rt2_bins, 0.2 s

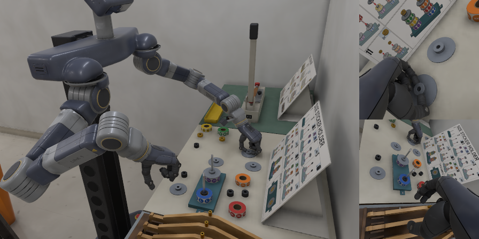R 360 -328 208, 1 1 -100, 54 84 1, 44, tips 15 17 124, 24 76 125, 6 76 125, -10 40 66, -21 39 59. L 550 182 -1, 0 0 -100, -94 35 0, 10, tips 17 -27 107, 18 -61 108, 7 -44 70, -10 -40 62, -21 -39 56. Base. Camera 637 -875 697, -32 83 -45, 94 34 -5

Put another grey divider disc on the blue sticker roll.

0 128 128 128 128 128 128 138 128 128 128 128 128 128 128 128 128 128 128 128 128 128 128 128 128 128 128 128 128 255 128 128 128 128 128 128 128 128 127 128 128 127 127 128 127 128 128 128
